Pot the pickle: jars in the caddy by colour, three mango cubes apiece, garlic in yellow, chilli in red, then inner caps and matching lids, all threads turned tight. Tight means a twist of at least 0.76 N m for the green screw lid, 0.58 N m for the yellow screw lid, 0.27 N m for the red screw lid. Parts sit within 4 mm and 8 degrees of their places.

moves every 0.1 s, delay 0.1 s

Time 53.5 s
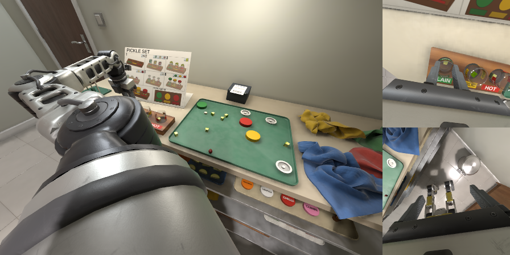C542 R594532233500600500546500411110e590490162 L425590401507599516591500459030e417537321 E563542

L504493499
L510486496499499500500
L527485489498498501500
L545488483498497501504e498497498
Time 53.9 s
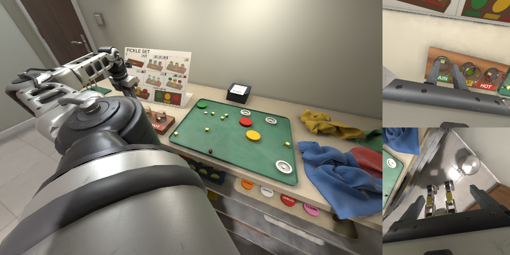C542 R594532233500600500546500411110e590490162 L429586400507599515591500460030e417536320 E563542

L557492479497496501500
L561496477497496501500
L563501476497496501500e508499512
L563503476496495501500e512501517
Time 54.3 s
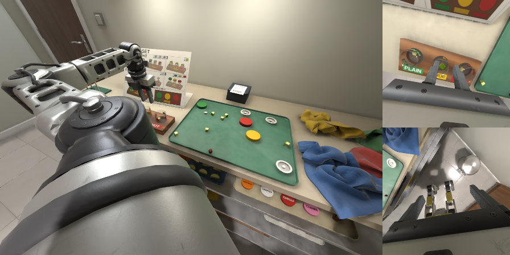C542 R594532233500600500546500411110e590490162 L453583391504599512593501464034e416534320 E563542

L564505477496495500500e516500521
L564506476496495500500e520498524
L563507476497495501500e524496527
L562509476497496501500
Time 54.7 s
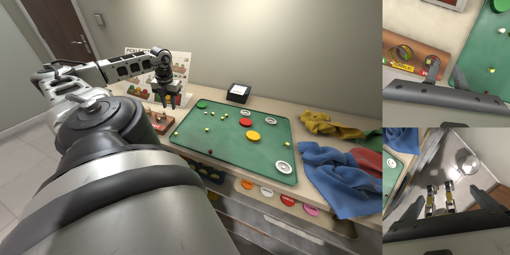C542 R594533233500600500546500411110e590490162 L480585381502600507596500472034e423535329 E563542

L562512476496496500500
L561513477496496500500
L558516478497496500500
L553518480497496500500
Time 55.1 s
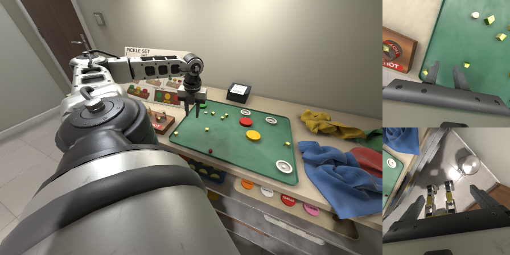C542 R594532233500600500546500411110e590490162 L506590371500600502597500477034e437531341 E563542

L537519486498497500500
L521516492499498500500
L508509497
L502503499
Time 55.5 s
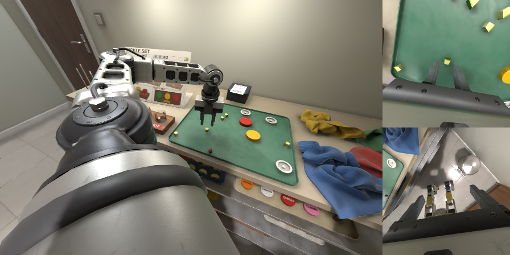C542 R594532233500600500546500411110e590490162 L520597366499600500598501481034e451531349 E563542

hold
hold
hold
L500504501
L500509501
